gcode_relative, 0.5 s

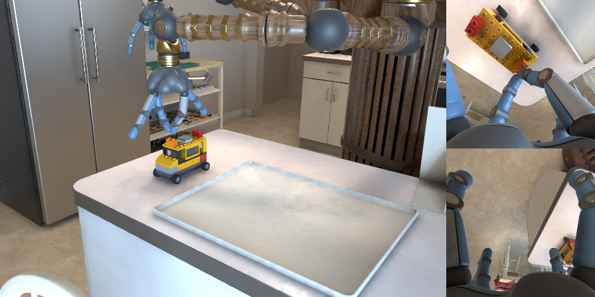R 752 -351 1233, 0 0 -100, 0 100 0, 195, tips 0 -110 179, 109 0 179, 0 109 179, -109 0 179. L 841 171 1074, 0 1 -100, -50 87 1, 0, tips 0 8 180, 146 0 157, 0 -9 180, -142 0 161. Base. Camera 1128 1309 1439, -35 -87 -35, -93 37 1

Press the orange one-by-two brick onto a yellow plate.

T2 G91 G1 X0.5 Y0.0 Z-12.3
T2 M100 (thumb) 0.0 -0.9 -1.7
T2 M100 (index) -12.9 0.0 10.4
T2 M100 (middle) 0.0 3.3 -2.2
T2 M100 (ring) 17.8 0.0 14.1
